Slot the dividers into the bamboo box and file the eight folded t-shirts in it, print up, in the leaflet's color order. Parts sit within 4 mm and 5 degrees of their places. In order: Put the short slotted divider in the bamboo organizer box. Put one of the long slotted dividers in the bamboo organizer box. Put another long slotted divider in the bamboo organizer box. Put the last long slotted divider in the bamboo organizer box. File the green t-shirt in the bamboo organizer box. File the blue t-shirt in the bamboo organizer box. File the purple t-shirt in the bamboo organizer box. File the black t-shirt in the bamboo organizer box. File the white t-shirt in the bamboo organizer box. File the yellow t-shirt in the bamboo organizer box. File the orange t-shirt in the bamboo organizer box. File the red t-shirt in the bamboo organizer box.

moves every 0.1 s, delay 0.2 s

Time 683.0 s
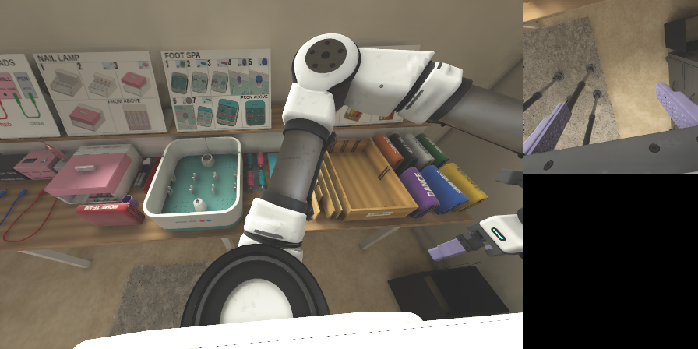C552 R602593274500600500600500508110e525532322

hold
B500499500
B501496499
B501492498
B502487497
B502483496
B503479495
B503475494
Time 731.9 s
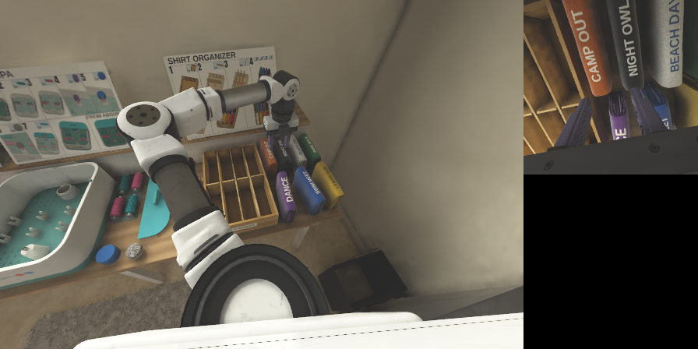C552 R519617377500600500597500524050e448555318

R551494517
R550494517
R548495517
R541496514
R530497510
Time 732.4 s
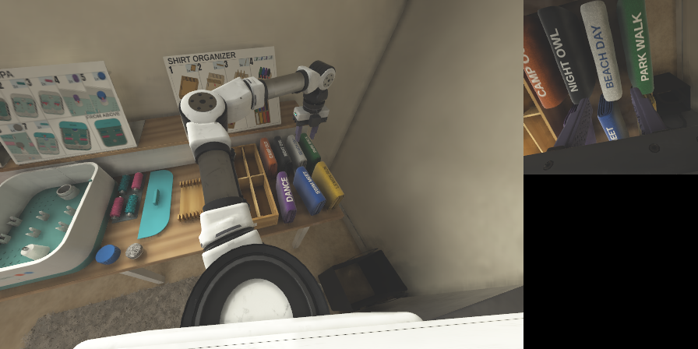C552 R545614386500600500597500524050e471556330

R515498506
R505499502
hold
hold
R499510508
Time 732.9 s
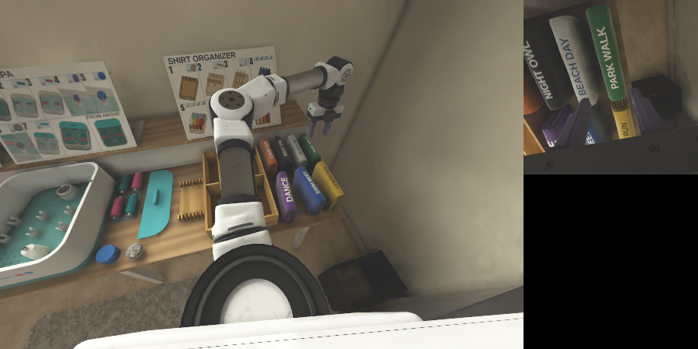C552 R556613390500600500597500524050e485557334

R498522515
R498535519
R499540518
R499540512
R500536505
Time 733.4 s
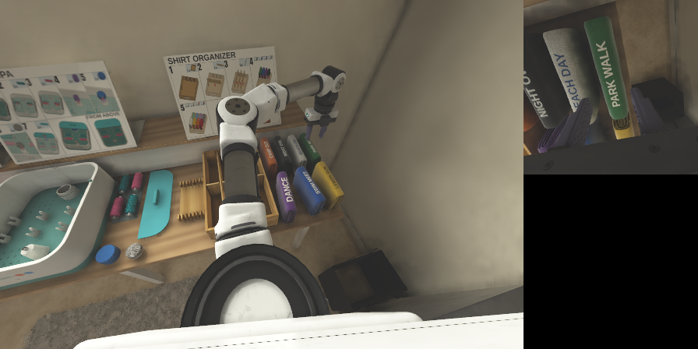C552 R555623396500600500597500524050e487561336

R499531502
R500525500
R500514500
hold
hold
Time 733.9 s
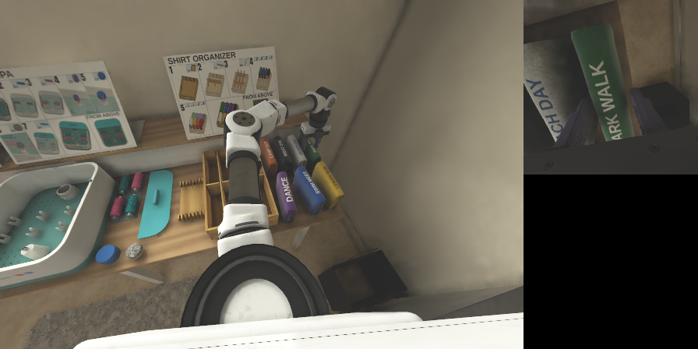C552 R555639398500600500597500524050e489571337

hold
hold
R500500500500500500476
hold
hold
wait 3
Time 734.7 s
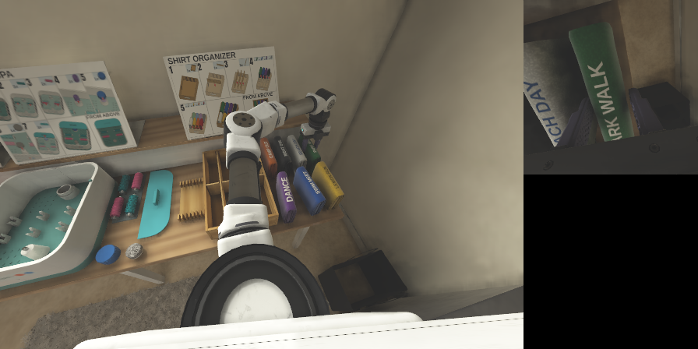C552 R555640398500600500597500524040e489571337

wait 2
R500486500
R500470500
R500456501
R500450500
R500447500
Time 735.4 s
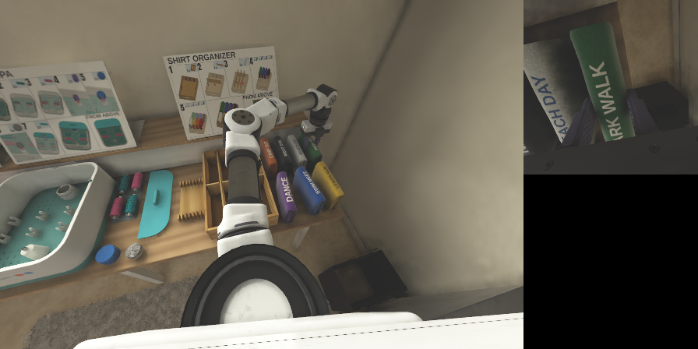C552 R555634398500600500597500524039e489569337

R497449500
R485458496
R469470493
R454485489
R447495487
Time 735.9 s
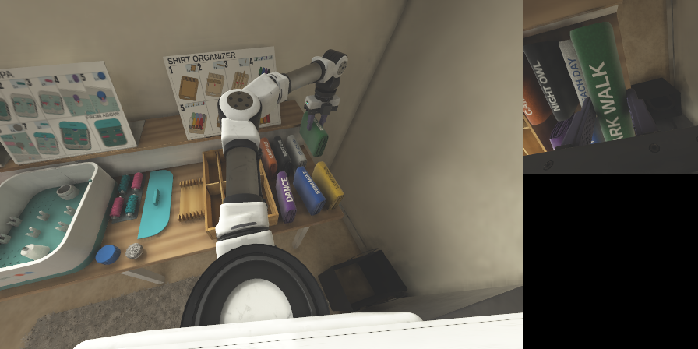C552 R552609397500600500597500524039e488557335

R444501486
R444501486
R444501486
R444501486
R444501486
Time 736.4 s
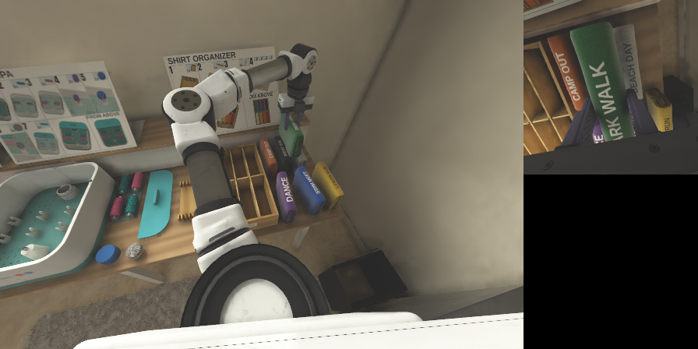C552 R526606390500600501597500524039e463553326

R444501486
R444501486
R444501486
R444501487500499500500e469499468
R444501487e472499468
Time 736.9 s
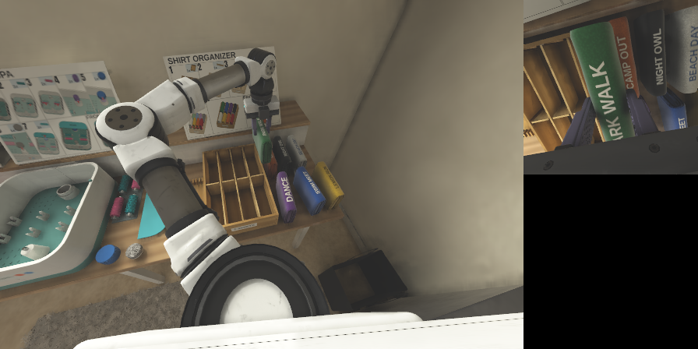C552 R497606383500600501597500524039e442553312

R444500486
R444501486
R444501486500500499500
R446501487
R454500489
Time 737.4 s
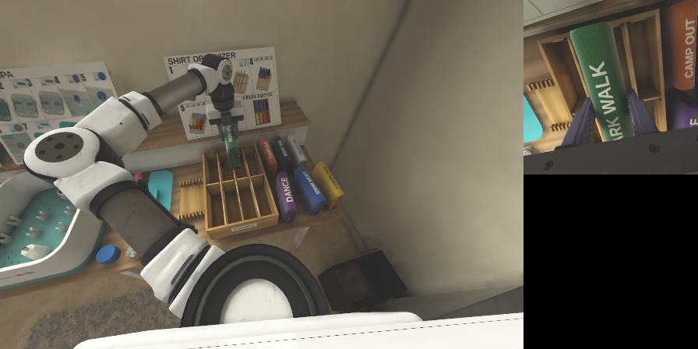C552 R468607375500600501597499525039e427554295

R466500492
R482500496
hold
hold
hold
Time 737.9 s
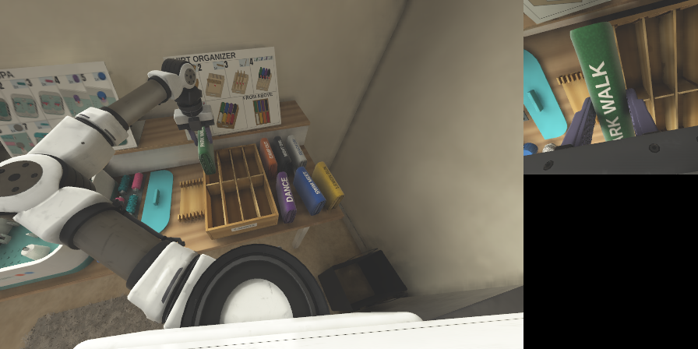C552 R447608370501600501597498525039e420556284

hold
R500512500
R499525500
R499535500
R500537500
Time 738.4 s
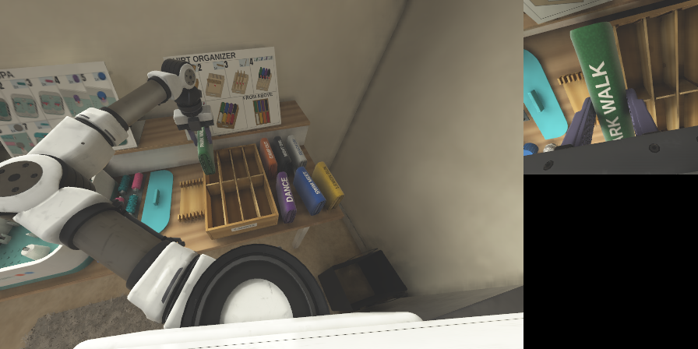C552 R447609370501600501597499525039e420557284

R501539499
R500538500
R500533500
R500526500
R501519500
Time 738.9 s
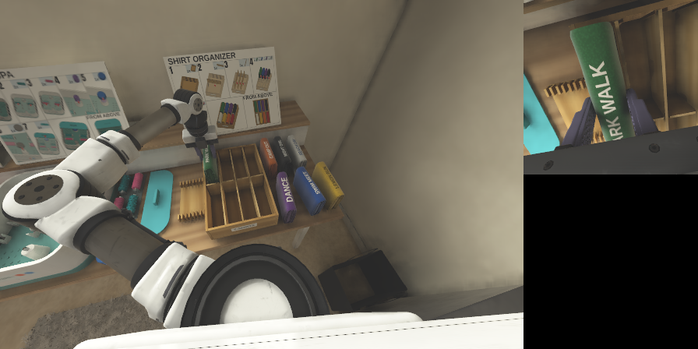C552 R447631370501600501597499525039e419568285

R500513499
R500507500
hold
hold
R500500500500500500511
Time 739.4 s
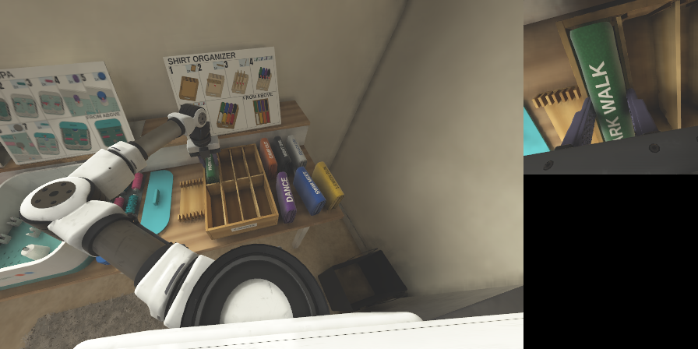C552 R447638370501600501597499525039e418571285

hold
hold
hold
hold
hold
hold
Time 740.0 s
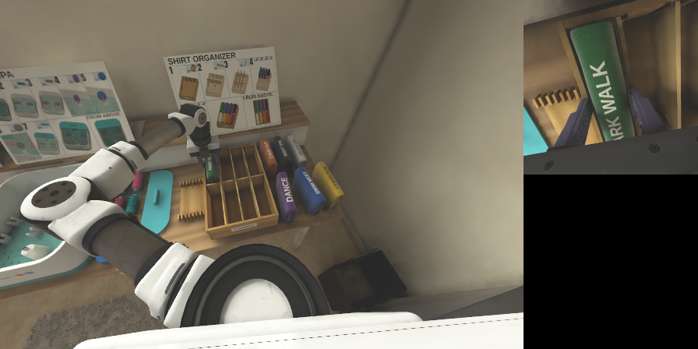C552 R447638370501600501597499525050e418571285

R500486500
R502472499
R512464496
R525468491
R539478487500499500500
R549488484
